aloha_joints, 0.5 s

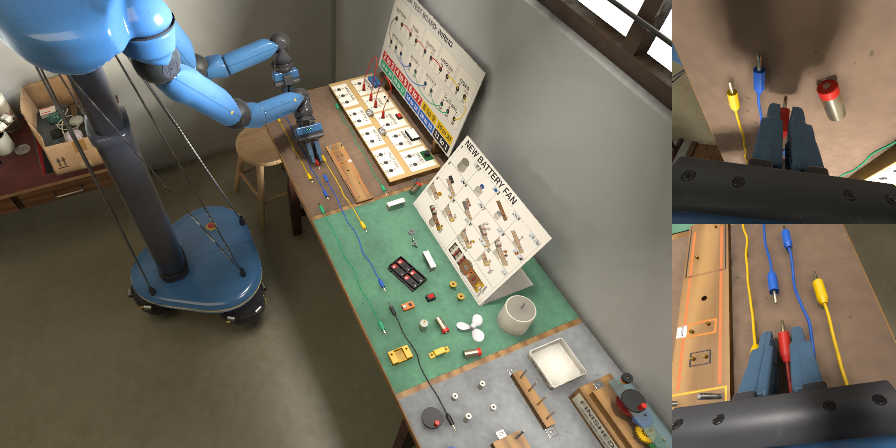R joints -29 28 46 -42 -101 -57, 508 -144 18, -2 -77 -64, -100 2 0, 17. L joints 3 13 86 22 -100 -92, 512 154 51, -1 -37 -93, 100 -4 1, 10. Torso joints 729. Base. Camera 86 -1374 1339, 23 56 -80, 93 -37 0
[0.048, 0.221, 1.507, 0.386, -1.745, -1.598, 0.11, -0.510, 0.483, 0.802, -0.737, -1.766, -1.003, 0.18, 0.729, 0.000, 0.000, 0.000]

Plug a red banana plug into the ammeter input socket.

[0.048, 0.221, 1.507, 0.386, -1.745, -1.597, 0.00, -0.510, 0.484, 0.800, -0.737, -1.765, -1.002, 0.00, 0.729, 0.000, 0.000, 0.000]
